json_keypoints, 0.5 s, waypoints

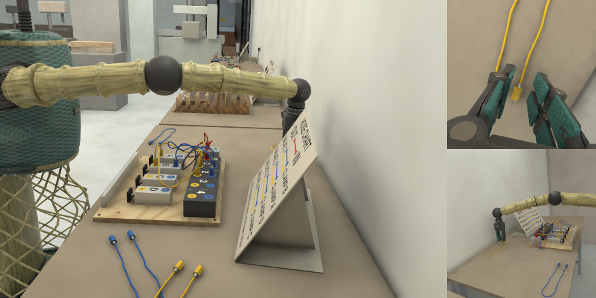R 1020 -95 52, -1 6 -100, 100 5 -1, 29. Base. Camera 747 -1374 501, 2 94 -33, 100 -1 3
{"arm": {"points": [1021.3, -101.9, 171.7, 994.8, -96.2, 52.2, 1044.2, -93.7, 51.6]}, "base": [0.0, 0.0, 0.000]}

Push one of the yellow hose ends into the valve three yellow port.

{"arm": {"points": [1021.0, -101.9, 139.7, 994.6, -95.9, 20.2, 1044.5, -93.9, 19.7]}, "base": [0.1, 0.0, 0.001]}
